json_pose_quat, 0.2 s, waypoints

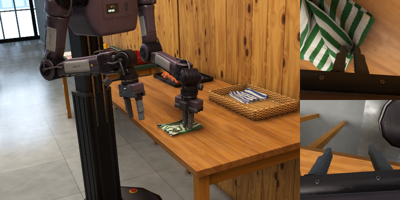R 383 -185 136, 17 -4 -98, -96 23 -17, 70. L 432 61 27, -8 0 -100, 100 1 -8, 14. Base. Camera 1283 -1042 588, -66 69 -30, 73 68 -6
{"right": {"position": [0.383, -0.185, 0.136], "rotation": [0.055, -0.619, 0.781, -0.067], "gripper": 0.070}, "left": {"position": [0.432, 0.061, 0.027], "rotation": [0.028, -0.701, -0.712, 0.031], "gripper": 0.014}, "base": [0.000, 0.000, 0.000]}

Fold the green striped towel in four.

{"right": {"rotation": [0.057, -0.617, 0.782, -0.071]}, "left": {"position": [0.438, 0.061, 0.027], "rotation": [0.008, -0.702, -0.712, 0.011], "gripper": 0.000}}
